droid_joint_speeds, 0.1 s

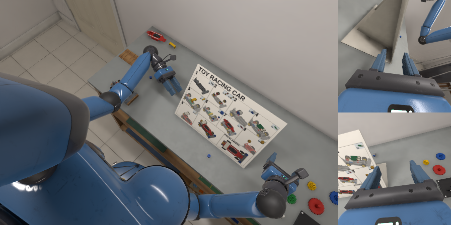R joints 61 12 137 37 -102 158, 405 -532 217, 79 -21 -58, -26 -97 0, 80. L joints -4 38 60 72 -113 122, 559 -13 106, -41 -85 -34, -84 20 50, 46. Torso joints 557. Base. Camera 75 -259 1002, 37 22 -90, 48 -88 -2

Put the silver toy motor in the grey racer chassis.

[0.01, 0.00, -0.01, 0.01, 0.00, 0.00, 0.15, -0.15, -0.10, 0.14, 0.01, 0.12, 0.09, 0.51, 0.000, 0.000, 0.000, 0.00]
